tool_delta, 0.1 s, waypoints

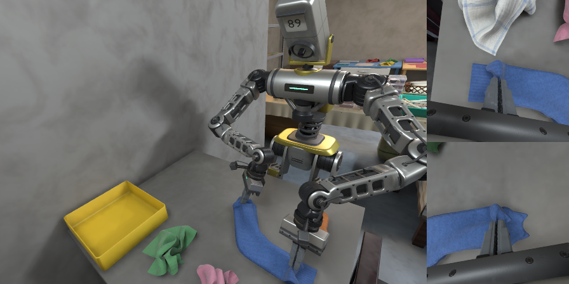R 70 587 626, -35 94 -1, -3 0 100, 3. L 180 586 364, -24 94 -25, -73 0 68, 4. Base. Camera 637, -4 45 89, 100 8 0

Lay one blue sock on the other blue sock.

R494502501500499499501 L494497501501499501501 B500500500
